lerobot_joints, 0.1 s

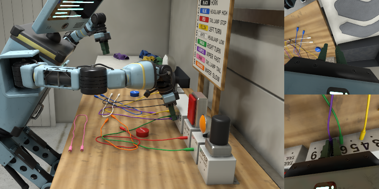R joints 126 36 -95 72 84 -73 37, 690 -261 44, 31 2 -95, -2 100 1, 11. L joints 149 87 -80 124 112 -105 12, 366 392 218, 22 -14 -96, 51 86 -1, 26. Torso joints 337. Base. Camera 455 -1464 519, 7 95 -30, 100 -7 3
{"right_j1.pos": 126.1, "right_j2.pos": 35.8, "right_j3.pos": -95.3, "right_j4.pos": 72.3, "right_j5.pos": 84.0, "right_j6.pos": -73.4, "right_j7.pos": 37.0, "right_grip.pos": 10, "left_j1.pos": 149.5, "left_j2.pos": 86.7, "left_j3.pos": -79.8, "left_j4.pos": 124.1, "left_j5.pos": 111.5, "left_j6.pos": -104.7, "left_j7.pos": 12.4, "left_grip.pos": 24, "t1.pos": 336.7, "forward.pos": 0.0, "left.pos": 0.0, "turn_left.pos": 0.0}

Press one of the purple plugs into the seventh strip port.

{"right_j1.pos": 125.6, "right_j2.pos": 34.7, "right_j3.pos": -95.2, "right_j4.pos": 70.0, "right_j5.pos": 83.0, "right_j6.pos": -71.5, "right_j7.pos": 36.4, "right_grip.pos": 0, "left_j1.pos": 149.2, "left_j2.pos": 86.4, "left_j3.pos": -80.1, "left_j4.pos": 123.6, "left_j5.pos": 111.2, "left_j6.pos": -104.5, "left_j7.pos": 12.2, "left_grip.pos": 24, "t1.pos": 336.7, "forward.pos": -0.1, "left.pos": 0.0, "turn_left.pos": 0.0}
